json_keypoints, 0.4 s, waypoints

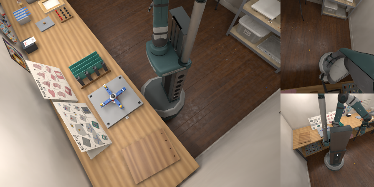R -10 -357 1118, 54 -28 -79, -74 28 -61, 30, tips 15 25 124, 24 69 125, 6 69 125. Base. Camera 386 765 2100, -7 -42 -90, -94 32 -8
{"arm": {"points": [-74.8, -323.1, 1213.3, 8.6, -363.9, 1133.3, -28.4, -350.0, 1103.1], "thumb": [15.1, 24.6, 124.3], "index": [23.7, 69.2, 125.2], "middle": [6.1, 69.3, 124.9]}, "base": [0.0, 0.0, 0.000]}

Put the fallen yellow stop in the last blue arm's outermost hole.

{"arm": {"points": [-74.9, -322.9, 1213.3, 8.4, -363.7, 1133.3, -28.6, -349.8, 1103.1], "thumb": [15.1, 24.7, 124.3], "index": [23.6, 69.1, 125.2]}, "base": [0.1, 0.0, -0.129]}
